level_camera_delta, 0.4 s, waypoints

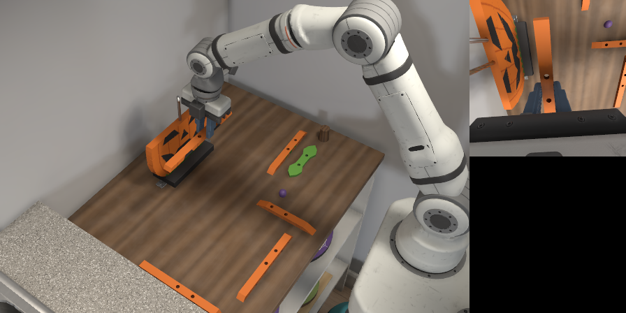R -70 946 978, -6 100 4, 82 7 -57, 19. Base. Camera 1168, 0 73 68, 100 0 0

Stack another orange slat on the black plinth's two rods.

R443446614503500503490 B500500500
